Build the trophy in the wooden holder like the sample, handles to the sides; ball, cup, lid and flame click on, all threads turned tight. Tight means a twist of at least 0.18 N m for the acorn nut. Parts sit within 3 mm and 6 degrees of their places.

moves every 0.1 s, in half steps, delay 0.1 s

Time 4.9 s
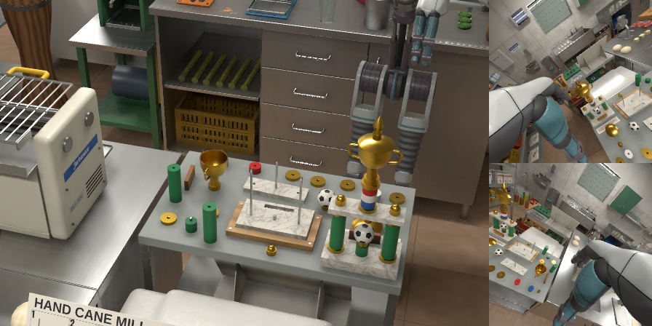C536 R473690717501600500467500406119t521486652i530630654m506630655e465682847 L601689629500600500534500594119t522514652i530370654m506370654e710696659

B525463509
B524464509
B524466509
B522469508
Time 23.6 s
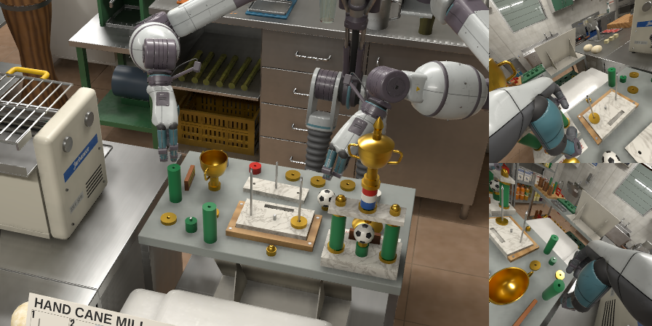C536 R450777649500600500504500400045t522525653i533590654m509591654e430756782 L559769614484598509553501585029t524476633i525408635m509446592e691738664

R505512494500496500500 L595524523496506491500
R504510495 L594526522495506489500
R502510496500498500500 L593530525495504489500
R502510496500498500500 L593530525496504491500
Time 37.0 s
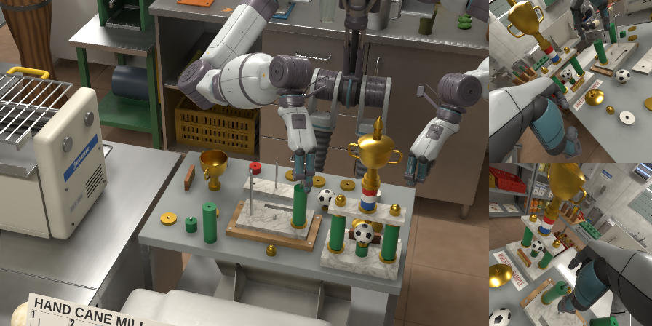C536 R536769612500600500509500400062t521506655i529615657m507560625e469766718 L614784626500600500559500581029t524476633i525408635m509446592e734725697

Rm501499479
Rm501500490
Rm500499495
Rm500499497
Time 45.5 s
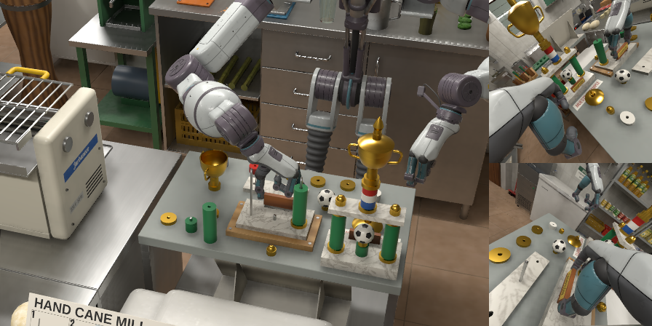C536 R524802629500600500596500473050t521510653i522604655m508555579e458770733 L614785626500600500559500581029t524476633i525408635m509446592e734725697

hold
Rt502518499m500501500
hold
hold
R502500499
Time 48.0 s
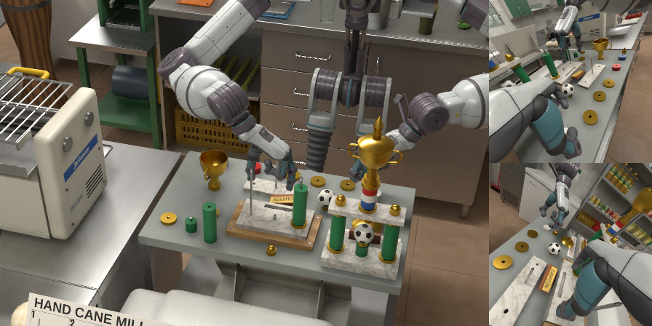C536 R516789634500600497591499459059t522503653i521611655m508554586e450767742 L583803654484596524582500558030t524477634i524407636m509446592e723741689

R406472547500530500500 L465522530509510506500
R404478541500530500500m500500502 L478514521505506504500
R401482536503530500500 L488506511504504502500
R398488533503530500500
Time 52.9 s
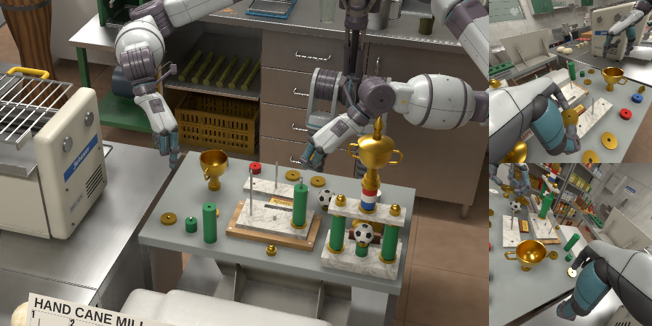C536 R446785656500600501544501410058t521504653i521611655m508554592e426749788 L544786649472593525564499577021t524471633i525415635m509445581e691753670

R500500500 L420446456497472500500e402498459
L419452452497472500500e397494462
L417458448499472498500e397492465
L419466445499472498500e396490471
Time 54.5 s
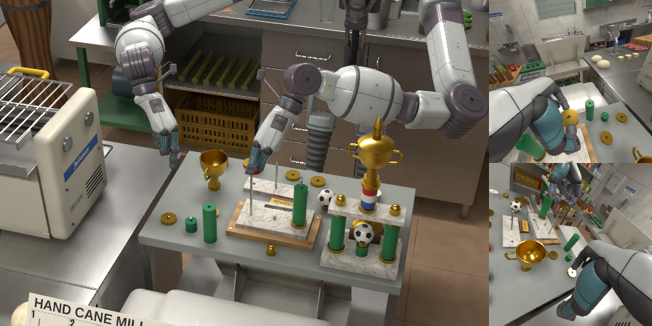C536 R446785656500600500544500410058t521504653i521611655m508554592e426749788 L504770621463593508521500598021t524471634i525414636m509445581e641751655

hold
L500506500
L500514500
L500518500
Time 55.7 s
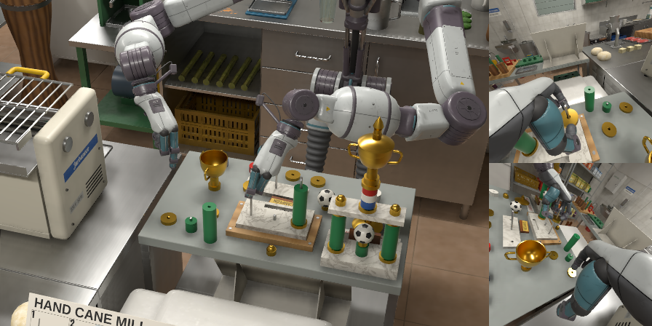C536 R446785656500600500544500410058t521504653i521611655m508554592e426749788 L503788621464593508521500598021t525471633i525414636m509445583e643760660

L500574500i501503499e503530518
L500558500
L500542500m500500501
L500528500
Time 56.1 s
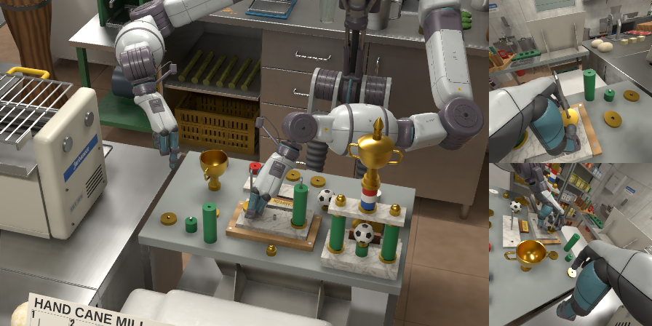C536 R446785656500600500544500410058t521504653i521611655m508554592e426749788 L503806621464593508521500598021t525471633i526414636m509445583e644766664

L500518500
L500508500
hold
hold
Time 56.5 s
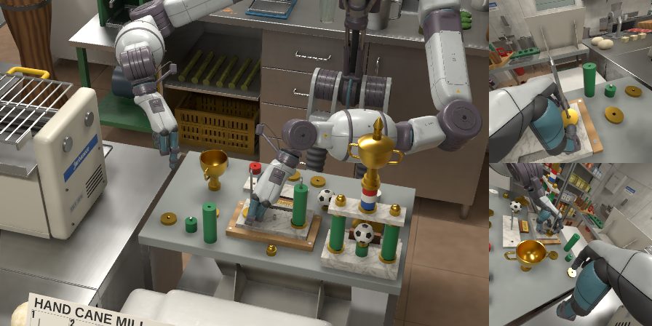C536 R446785656500600500544500410058t521504653i521611655m508554592e426749788 L503810621463593508521500598021t525471633i526414636m509445584e643768665

hold
Ri500501500m500500501
Rt500496500i503506500m499501514
Rt500489501i507510501m498513539
Rt500485499i510515499m499548555
Rt500487498i508509500m501571544
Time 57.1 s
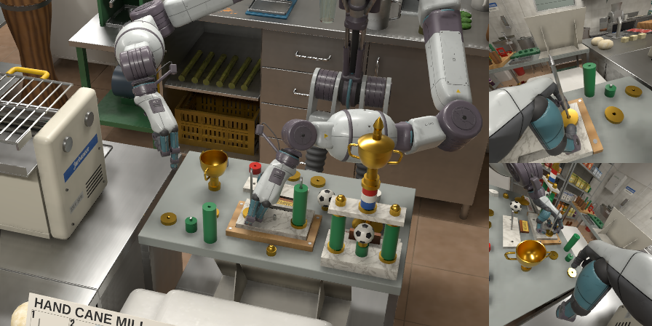C536 R446785656500600500544500410068t521499654i525618655m508555611e426749788 L503810621463593508521500598021t525471633i526414636m509445584e644768665

Ri505507499m502552520
Rm502530502
Rm501512499
hold
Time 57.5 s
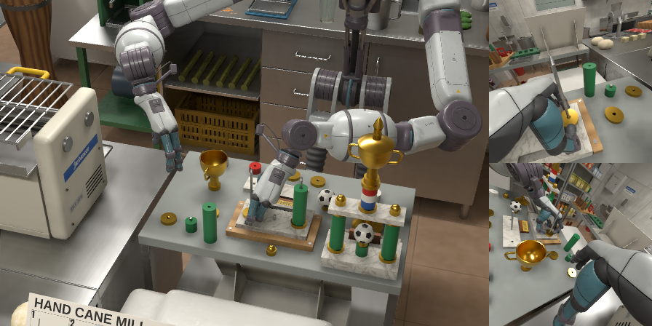C536 R446785656500600500544500410119t521486652i533629654m508623655e426749788 L503810621463593508521500598021t525471633i526414636m509445584e644768665

R500500497500502500500t500503501i501497500m500493500 Li500502499
R504502492500504500500t500507501i501493500m500488500 Lt499500500i500501500
R507504485500506500500t500510501i500492500m500488500 Lt500501500i500499500
R509504481498508501500t500510501i500493499m500491500
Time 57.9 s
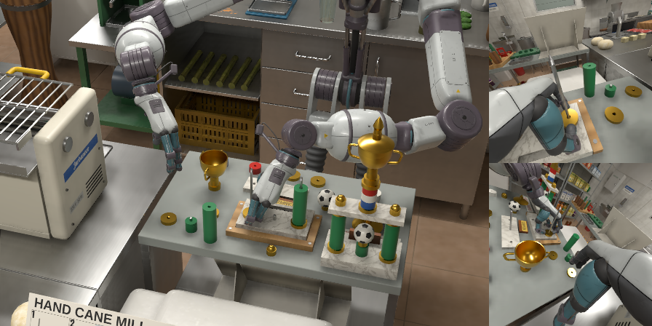C536 R447785655500600500543500410113t521489653i534623656m509621654e426749788 L503810621463593508521500598021t524471633i526413636m509445584e644768665

R511506477498510501500t500510500i500493499m500491500 L500492500t500501500i500499500
R513508474500512500500t500510500i500491500m500490500 L500476500t500502500i500499500
R514510468500514500500t500511500i500490500m500489500 L504462499t500506501i499495500
R516510464500516500500t500511500i500490500m500489500 L513452501t500504500m500500502e511476485
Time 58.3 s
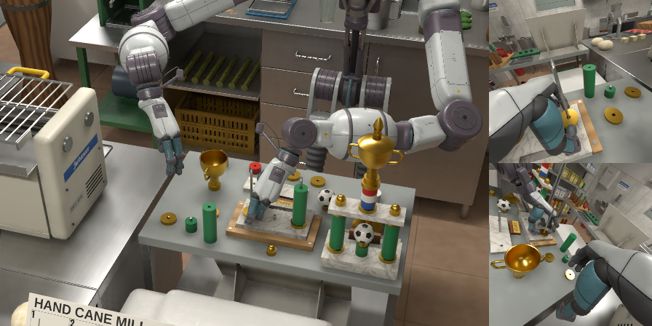C536 R449787650500600500536500407087t521503653i534612655m509609654e427752784 L503808621463593508521500598024t524472633i526412636m509445584e644768665

R518510460498518501500t500511500i500490500m500489500 L524440503499502496500i499497499m500501505e521466481
R520510459498518501500t500510500i500490500m500489500 L537424503500506493500m500501506e528456478
R521510461498518501500t500510500i500489500m500495500 L548414505499510491500m500500506e537448476
R519510462498518501500t500509500i500495500m500496500 L556416507497512490500e544446476
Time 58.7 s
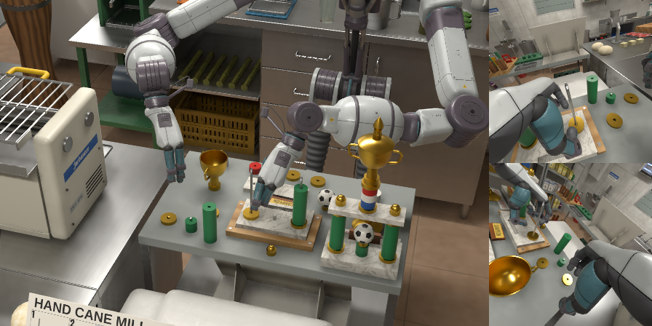C536 R453789642500600500524500403060t521516653i534599655m509595655e431756777 L508795621466594508523500597029t524476633i524408635m509446589e648761661

R519510462500518500500t500502500i500495500 L563418507497512490500e548448481
R518512460500518500500t500503500 L568420506499512488500m500500501e553448485
R517508458498518501500t500501500m500499500 L571424506499512488500e555448488
R519512462498516501500t501508499i500496499m500496499 L576432507499512488500e560450492
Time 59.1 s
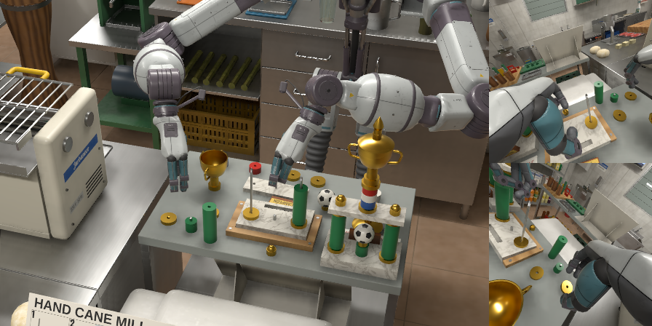C536 R457791633500600500510500401048t521523653i534591655m509591654e435761768 L522777623473596508531501595030t524476633i524408635m509445592e658750657

R519512462498516501500t500502500i500499500m500499500 L582438508497512490500e567454497
R518508463498518501500 L585442506497512490500e571454504
R519508465498516501500 L588448506497510490500e573456510
R516508467501514502500i500501500 L592452506497510490500
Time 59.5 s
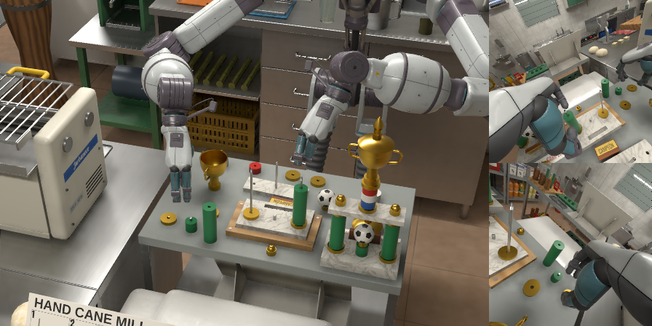C536 R461793625500600500497500400042t522527653i534589655m509589654e439765760 L539764624481598507539501592030t524476633i524408635m509446593e672740656

R512510472501512502500 L595460506497512490500
R512506475498512501500 L598468507497512490500
R511504480498510501500 L599474506497510490500
R510504483500508500500 L601480504496510491500e589466540
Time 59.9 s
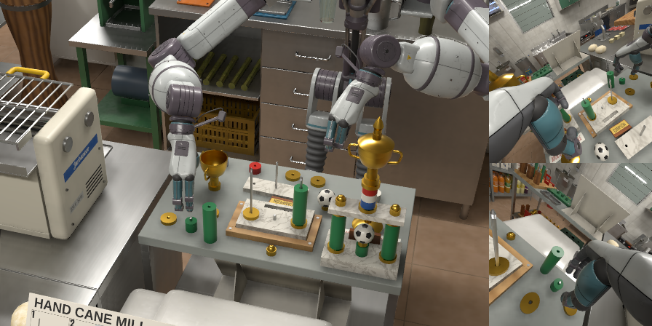C536 R464795618500600500487500401044t521526653i534590655m509590654e444767754 L559755626488599505546501589030t524476633i524408635m509446593e689733661

R505504487500506500500 L603486503496512491500
R505504489 L603494503496512491500
R503500493498502501500 L602502502496510491500
L602510502497510492500
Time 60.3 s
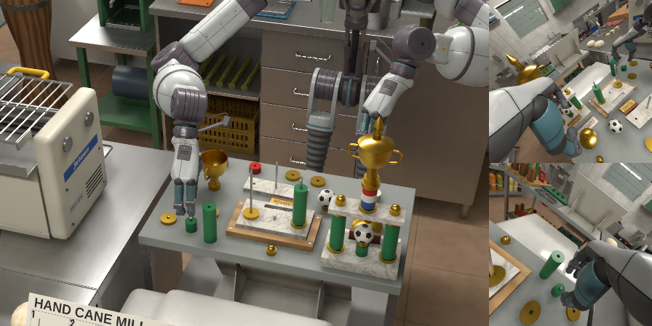C536 R465796615500600500483500401044t521526653i534590655m509590654e446768750 L582752626495600502553501585030t524476633i524408635m509446593e709726671

R500500500 L599522501498508494500
L595532499
L582542498e565478567
L562546498
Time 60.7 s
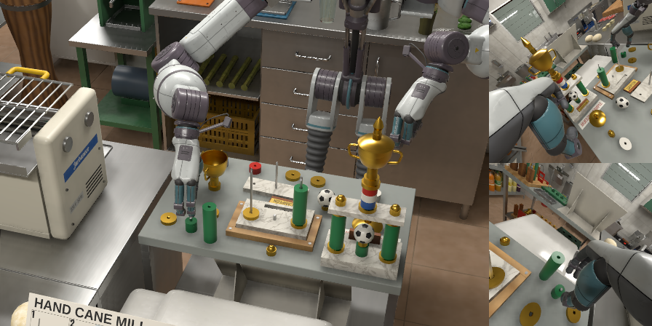C536 R465796615500600500482500402044t521526653i534590655m509590654e446768750 L603756627500600500558500582030t524476633i524408635m509446593e726722686

R500500500 L539546499
L519538499
L506524498
L502510499
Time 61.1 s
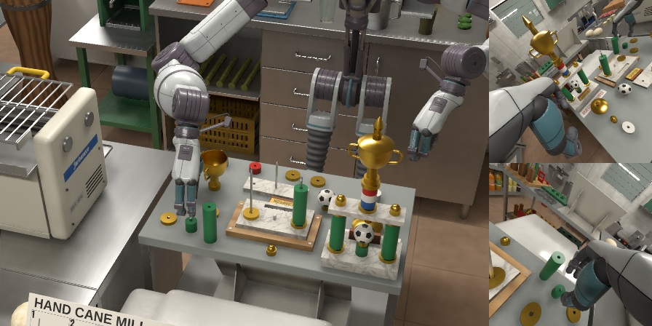C536 R466796615500600500483499402044t521526653i534590655m509590654e446768750 L613766626500600500558500582030t524476633i524408635m509446593e734721695

hold
hold
hold
R500514500
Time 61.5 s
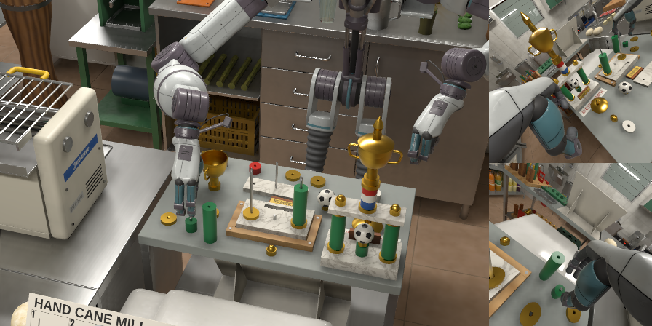C536 R466796615499600500483500402044t521526653i534590655m509590654e446768750 L613767626500600500558500582030t524476633i524408635m509446593e734721695

R500530500
R498546501
R498552501
R500552500
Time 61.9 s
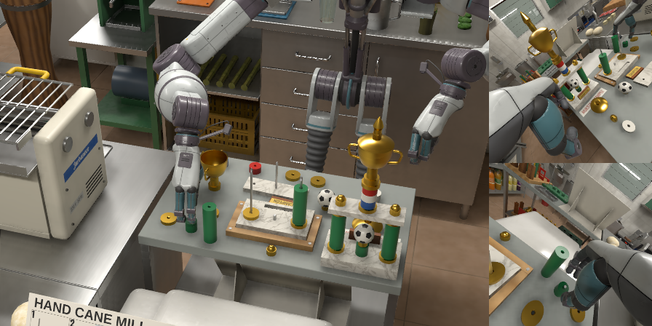C536 R465803615500600500483500402044t521526653i534590655m509590654e447770751 L613767626500600500558500582030t524476633i524408635m509446593e734721695

R500542500
R500530500
R500520500
hold
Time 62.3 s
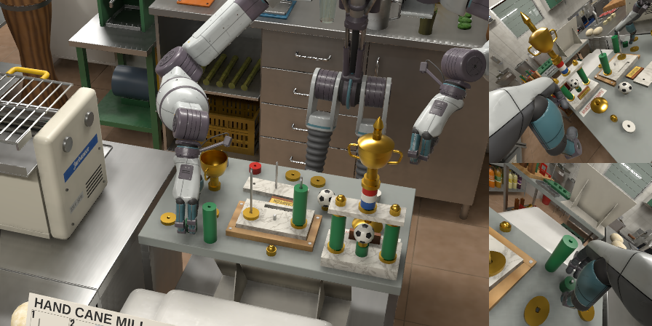C536 R465811615500600500483500402044t521526653i534590655m509590654e449773753 L613767626500600500558500582030t524476633i524408635m509446593e734721695

R500502500
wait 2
Rt500504500i500496500m500497500
Rt500506500i500494500m500495500
hold
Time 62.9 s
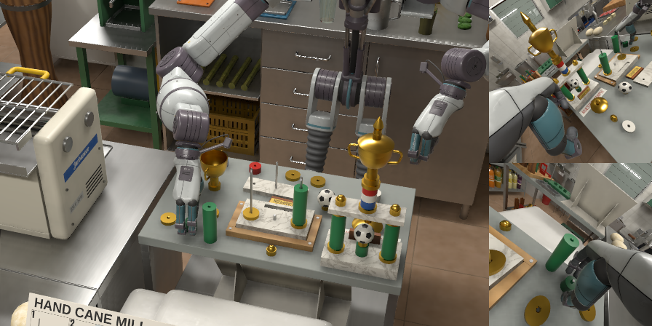C536 R465812615500600500482500402040t521528653i534588655m509588654e449774753 L613767626500600500558500582030t524476633i524408635m509446593e734721695

Rt500505500i500494500m500495500
Rt500505500i500494500m500495500
Rt500505500i500494500m500495500
Rt500501500i500494500m500495500
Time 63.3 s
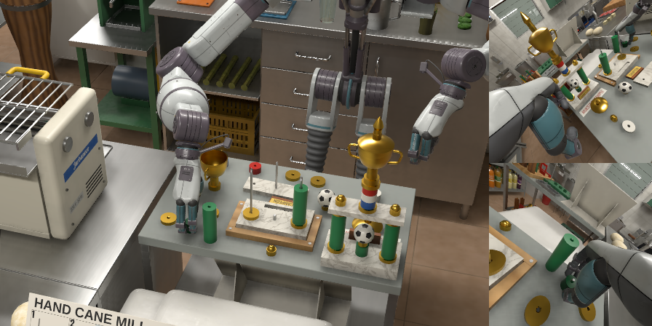C536 R465812615500600500482500402027t521534654i534581655m509581654e449774753 L613767626500600500558500582030t524476633i524408635m509446593e734721695

Rt500499500i500500499m500495500
Rt501509498i499495499m500497499
Rt503527492i498488496m500491496
Rt503534488i498484495m500488494
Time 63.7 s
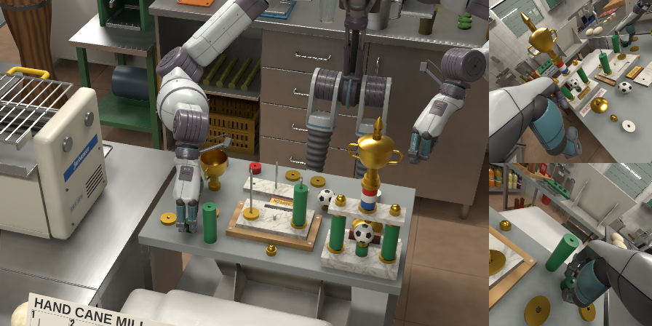C536 R465812615500600500482500402024t521534654i534579655m509578655e449774753 L613767626500600500558500582030t524476633i524408635m509446593e734721695

hold
R500494500t503531489i497483494m499487494
R500482500m499486494
R500462500
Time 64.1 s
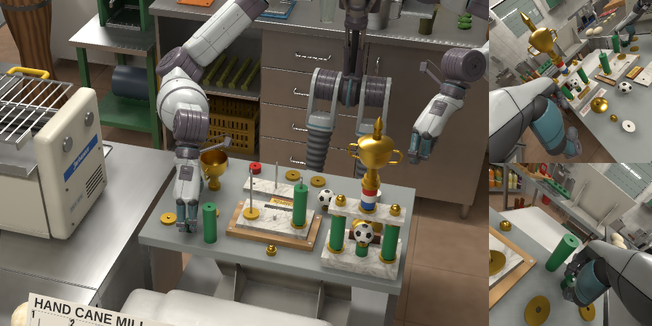C536 R465811615500600500482500402022t521537653i534579655m509578654e449774753 L613767626500600500558500582030t524476633i524408635m509446593e734721695

R499440498 L500500500
R498420497
R498404494e484460474
R497396490
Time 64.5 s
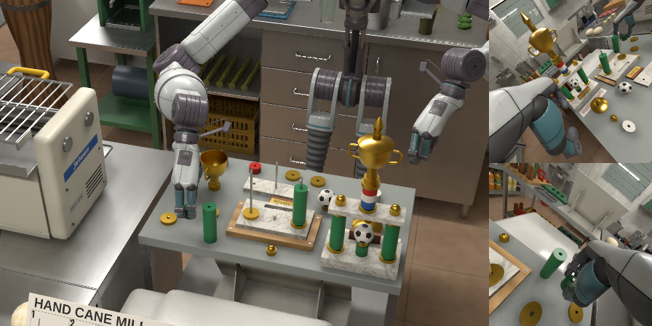C536 R465797615499600499482499402022t521537653i534579655m509578654e447770751 L613767626500600500558500582030t524476633i524408635m509446593e734721695

R497392485t504533488i498482494m499486494
R501398480502496499500t504532488
R503396476502490499500t503531489i497483494m499487494
R508396473500486500500
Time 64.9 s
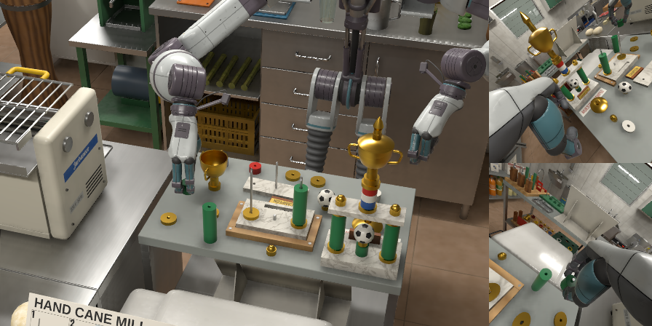C536 R465774611500600500485500401021t521537653i535579655m508578654e445761743 L613767626500600500558500582030t524476633i524408635m509446593e734721695

R516400467500486500500
R527406462500484500500
R540412457500484500500
R555430456500486500500
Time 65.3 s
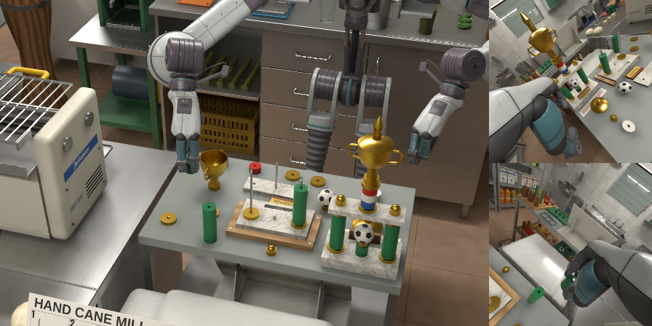C536 R469753604500600500496500400021t521537653i534579655m508578654e447751731 L613767626500600500558500582030t524476633i524408635m509446593e734721695

R569452459500486500500
R582482467500486500500
R591510480500486500500e531504468
R591536494500484500500e526520484
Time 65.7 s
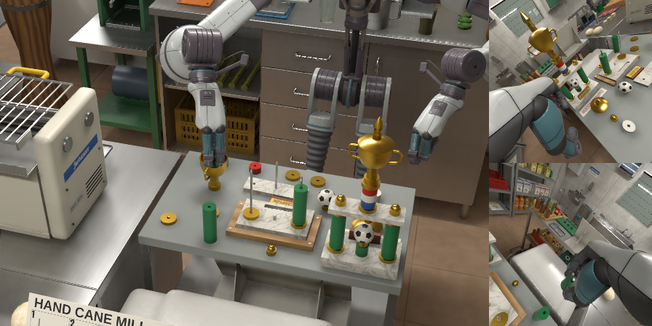C536 R485745596500600500507500400021t521537653i534579655m508578654e454745718 L613767626500600500558500582030t524476633i524408635m509446593e734721695

R587554505498484501500t504533488i498482494m500486494e520534498
R579568515500484500500t504531489i498483494m500487494
R571576524500484500500
R561578530499484498500t504533488i497482494m500486494
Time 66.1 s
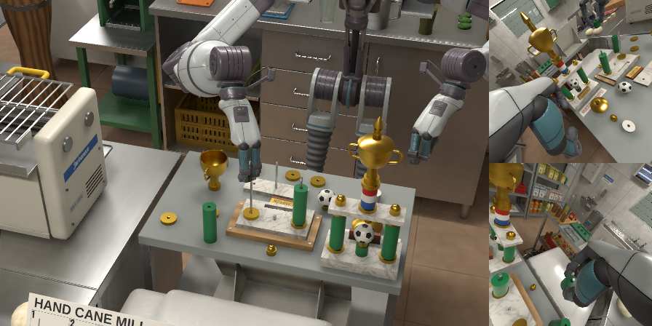C536 R503757597499600500519501402021t521537653i535579655m508578654e459751717 L613767626500600500558500582030t524476633i524408635m509446593e734721695

R555584537500484497500t504531489i497483494m500487494
R549586541502484499500
R541588544500484500500
R534588545500484500500
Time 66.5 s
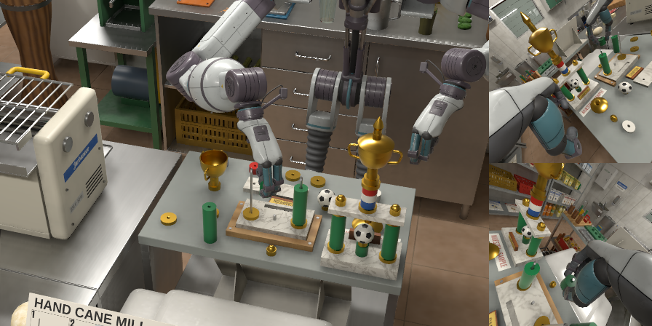C536 R514773604499600500529500404021t521537653i535578655m509578654e460763724 L613767626500600500558500582030t524476633i524408635m509446593e734721695

R527588545502484499500
R521580539502486499500
R513568532502490499500
R507550520500492500500
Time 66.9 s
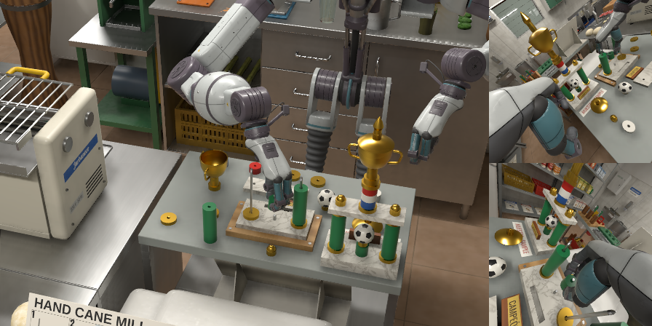C536 R520793615499600500540500409021t521537653i535578655m509578654e460772733 L613767626500600500558500582030t524476633i524408635m509446593e734721695

R501532509500494500500
R500518503
R500506500
hold
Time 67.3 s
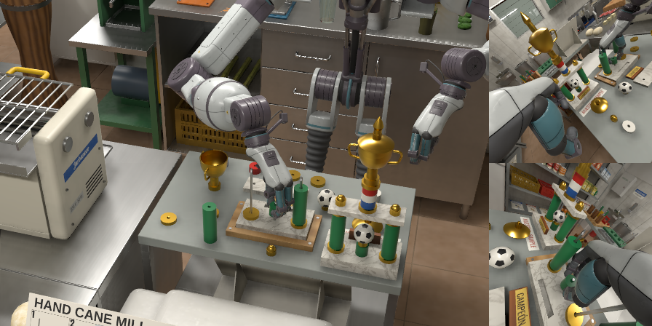C536 R521800617499600500543500410021t521537653i535578655m509578654e460775737 L613767626500600500558500582030t524476633i524408635m509446593e734721695

hold
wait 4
R500500500500502497500
R500500500500504497500
R498502501500508497500
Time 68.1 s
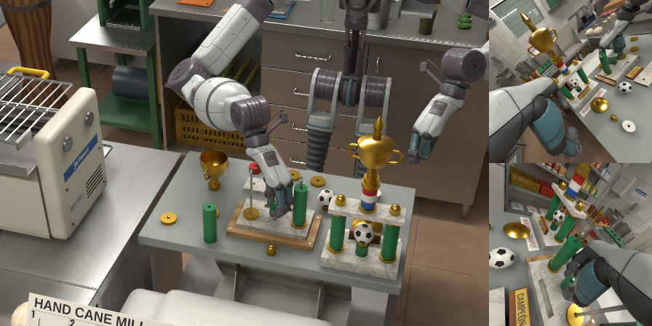C536 R521799617500600500543500410021t521537653i535578655m509578654e460775737 L613767626500600500558500582030t524476633i524408635m509446593e734721695

R498502501499512496500
R497504502499512496500
R498506501499510496500
R500512500
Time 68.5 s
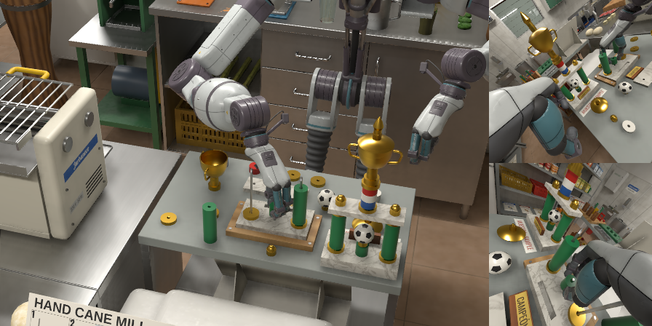C536 R521800617503600500536499407021t521537653i535578655m509578654e460777739 L613767626500600500558500582030t524476633i524408635m509446593e734721695

R500518500
R500522500
R500526500t506535487i496481493m499485494
R500528500t506539484i496479492m499484493
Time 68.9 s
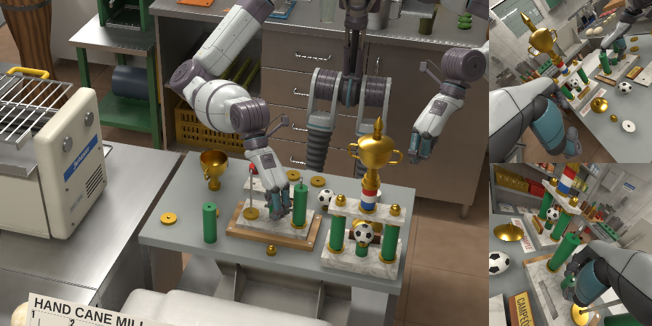C536 R521802617504600499534498406021t521537653i535578655m509578653e461778740 L613767626500600500558500582030t524476633i524408635m509446593e734721695

R500532500t507543481i496477491m499482492
R500534500
R500532500t505542482i496478492
R501532502
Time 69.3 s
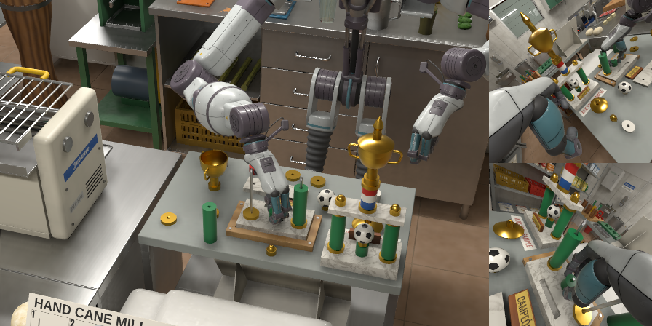C536 R520805617504600499534498406020t522537653i535578654m509577653e461779741 L613767627500600500558500582030t524476633i524408635m509446593e734721695

R500532500
hold
R500532500
R500530500
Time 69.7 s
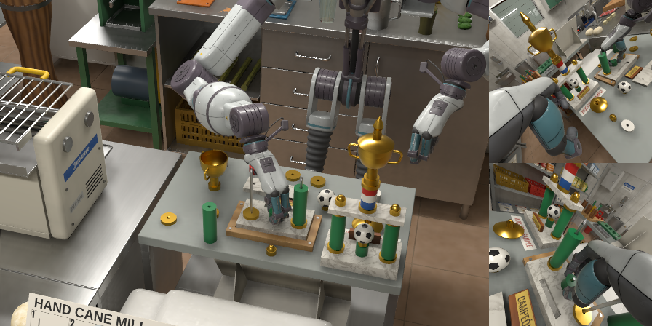C536 R520805617504600499534497406020t522538653i534579654m509578653e461779741 L613767627500600500558500582030t524476633i524408635m509446593e734721695

R500522500
R500514500
R500508500501500502500
R500502500
hold
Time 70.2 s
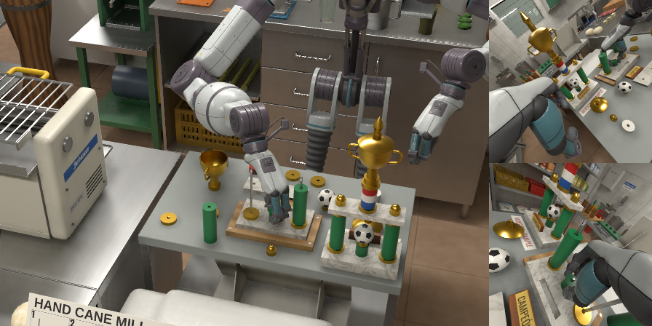C536 R520805617504600499534498406020t522538653i534579655m509578653e461779741 L613767626500600500558500582030t524476633i524408635m509446593e734721695

hold
hold
Rt504539483i496479492m499482492
Rt503533487i497482494m499485494
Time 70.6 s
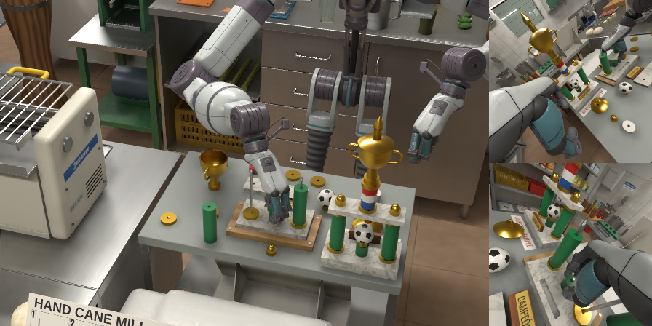C536 R520804617503600499534498406021t522537653i534579655m509578654e461779741 L613767626500600500558500582030t524476633i524408635m509446593e734721695

Rt503530489i497483495m499487495
R500504500t503532488i497482494m499486494
Rt504536486i496480493m499484493
Rt505540483i496478492m499482492
Rt505542482i496477491m499481491
R500504500t503532488i497482494m500485494
Rt501511497i498494498m500495498
Rt500499500i499501500m500501500
hold
Ri500501500m500501500
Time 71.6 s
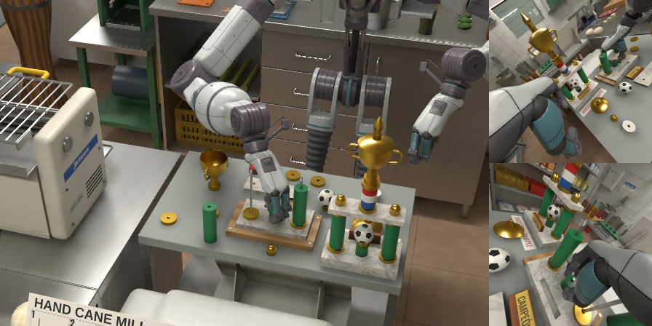C536 R521804617503600499534498406024t521536653i535580655m508579654e461779741 L613767626500600500558500582030t524476633i524408635m509446593e734721695

Rt500500499i500501500
R500502500t500498500i500503500m500503500
Rt500494500i500506500m500507500
Rt500494500i499505499m500507500
Rt500497500i499502499m501503500
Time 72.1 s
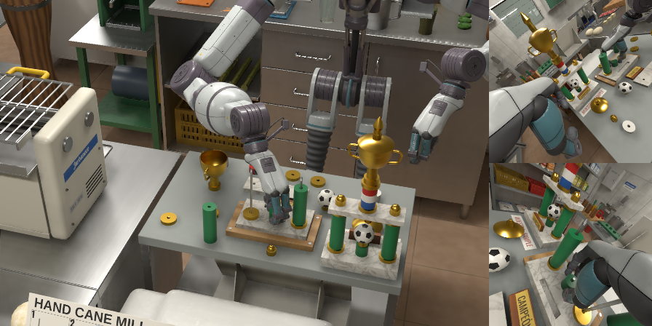C536 R520805617503600500534498406031t521533653i535584655m508583654e461779741 L613767626500600500558500582030t524476633i524408635m509446593e734721695

Ri499500500
hold
R500498500i500499500
R500482500
R500466500
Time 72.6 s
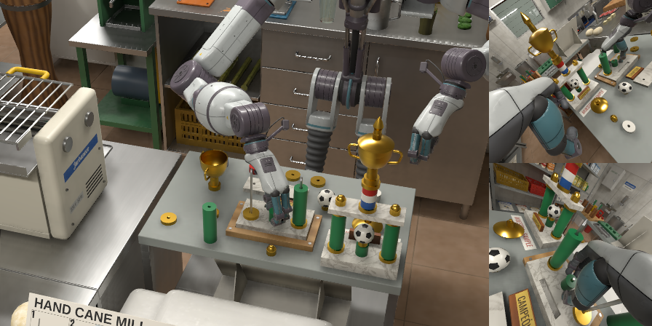C536 R520804617503600499534498406036t521530653i534586655m509586654e461779741 L613767626500600500558500582030t524476633i524408635m509446593e734721695

R500458500
R498458501
R491462501
R486472500
